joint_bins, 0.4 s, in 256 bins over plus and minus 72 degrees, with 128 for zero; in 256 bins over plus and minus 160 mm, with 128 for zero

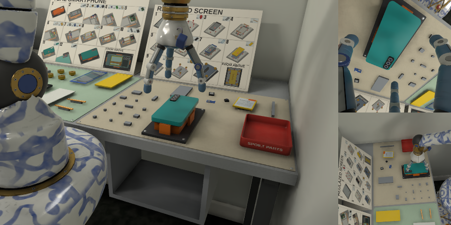R joints 2 6 -15 120 2 55 -118, 400 -98 113, -1 0 -100, -17 98 0, 134, tips 0 -76 149, 65 37 149, -65 37 149. Torso joints 433. Base. Camera -152 -419 324, 78 46 -42, 52 -85 3

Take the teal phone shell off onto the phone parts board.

129 135 129 134 131 115 124 233 128 130 128 125 126 128 131 126 128 128 128 128 128
